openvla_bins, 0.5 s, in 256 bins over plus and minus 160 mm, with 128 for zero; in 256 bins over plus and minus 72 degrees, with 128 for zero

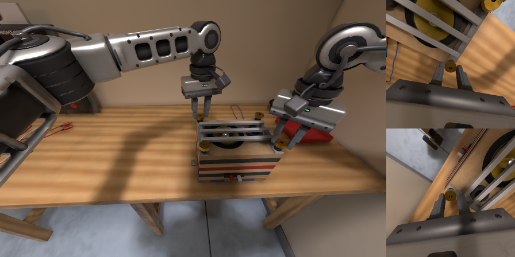R 234 32 336, 0 77 64, -77 -40 49, 27. L 25 -50 432, 0 76 64, -95 20 -23, 28. Base. Head 0 40. Camera 1302, 0 -77 -64

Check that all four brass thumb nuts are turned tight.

128 128 128 128 178 169 0 128 128 128 128 177 169 0 128 128 128 128 128
